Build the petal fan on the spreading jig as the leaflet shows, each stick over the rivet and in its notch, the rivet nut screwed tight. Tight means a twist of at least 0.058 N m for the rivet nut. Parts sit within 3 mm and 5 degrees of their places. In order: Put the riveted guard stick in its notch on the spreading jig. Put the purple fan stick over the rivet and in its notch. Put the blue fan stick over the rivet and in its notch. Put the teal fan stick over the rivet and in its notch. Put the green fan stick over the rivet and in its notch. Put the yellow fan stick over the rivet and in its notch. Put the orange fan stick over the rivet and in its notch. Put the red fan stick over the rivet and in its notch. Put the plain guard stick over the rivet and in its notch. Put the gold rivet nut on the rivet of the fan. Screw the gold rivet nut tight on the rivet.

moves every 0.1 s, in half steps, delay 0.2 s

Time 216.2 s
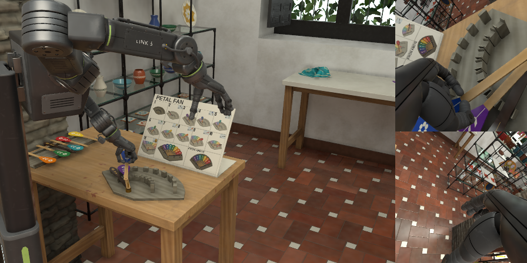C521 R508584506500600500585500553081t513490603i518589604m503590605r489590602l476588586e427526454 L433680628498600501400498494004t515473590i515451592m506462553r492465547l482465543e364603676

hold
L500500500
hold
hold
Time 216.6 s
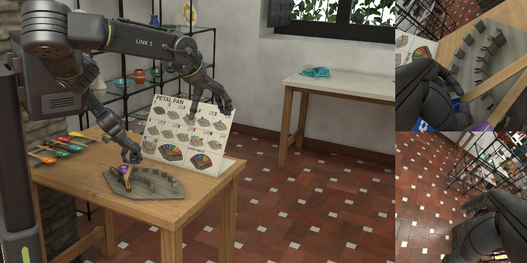C521 R508584506500600500585500553081t513490603i518589604m503590605r489590602l476588586e427526454 L437680626498600500400498501004t514474590i515451592m506462553r492464547l482465543e367602676

L498508500492494496500
L498516498484488495500
L498522500484486495500
L498524500
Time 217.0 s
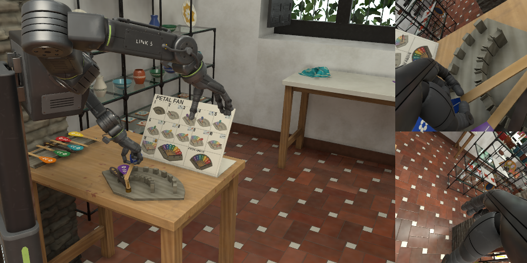C521 R508584506500600500585500553081t513490603i518589604m503590605r489590602l476588586e427526454 L438681626499600498400499500004t514474590i515451592m506462553r492464547l482465543e367603676

L498524500
L498524498498498498500
L498518498
hold
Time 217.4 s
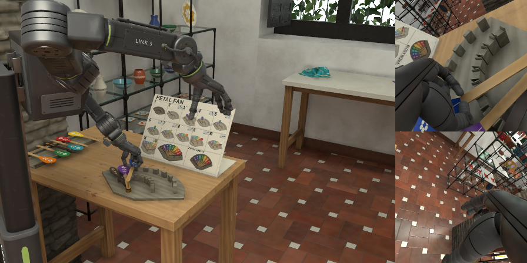C521 R508584506500600500585500553081t513490603i518589604m503590605r489590602l476588586e427526454 L438685626501600492400500494004t514474590i515451592m506462553r492464547l482465543e365605674

hold
hold
Lt501495498
hold
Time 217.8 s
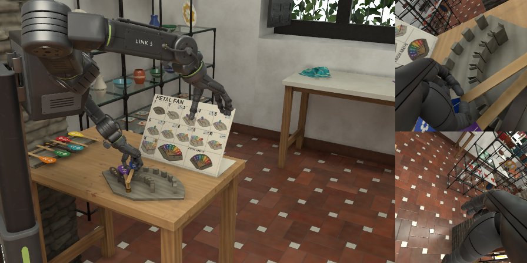C521 R508584506500600500585500553081t513490603i518589604m503590605r489590602l476588586e427526454 L438687626501600492400501494004t514474590i515451592m506462553r492464547l482465543e365606673

hold
hold
L496498500
hold
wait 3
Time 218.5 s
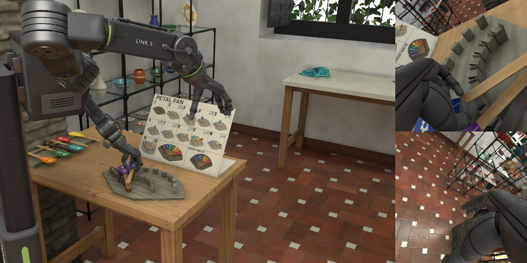C521 R508584506500600500585500553081t513490603i518589604m503590605r489590602l476588586e427526454 L438687626501600492400501494004t514474590i515451592m506462553r492464547l482465543e365606673

L498498502
hold
L496498500
hold
L498500496
L498500498
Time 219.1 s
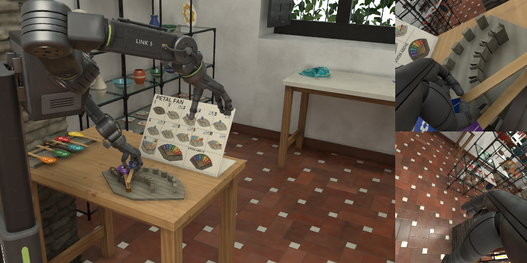C521 R508584506500600500585500553081t513490603i518589604m503590605r489590602l476588586e427526454 L437687626501600492400501494004t514474590i515451592m506462553r492464547l482465543e365606673

L498500500
hold
hold
hold
